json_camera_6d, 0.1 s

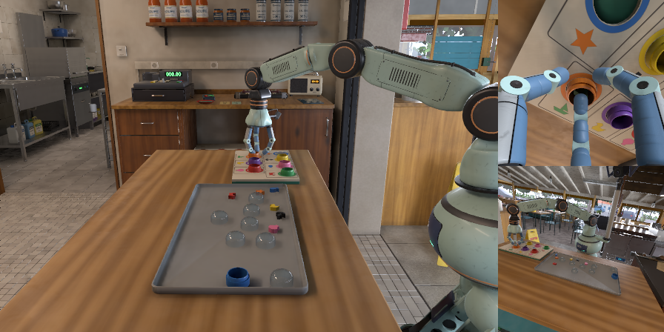R 33 -57 1363, 0 95 30, 15 29 -94, 31, tips 0 -24 147, 20 12 147, -20 11 147. Base. Camera 389, -1 -96 -30
{"arm": {"position": [0.033, -0.057, 1.363], "rotation": [0.988, -0.042, 0.146, 0.152, 0.294, -0.944], "gripper": 0.031, "thumb": [0.000, -0.024, 0.147], "index": [0.020, 0.012, 0.147], "middle": [-0.020, 0.011, 0.147]}, "base": [0.000, 0.000, 0.000]}

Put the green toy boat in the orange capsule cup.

{"arm": {"position": [0.032, -0.065, 1.360], "rotation": [0.988, -0.044, 0.145, 0.152, 0.294, -0.944], "gripper": 0.033, "thumb": [0.000, -0.025, 0.147], "index": [0.022, 0.012, 0.147], "middle": [-0.023, 0.014, 0.147]}, "base": [0.000, 0.000, 0.000]}
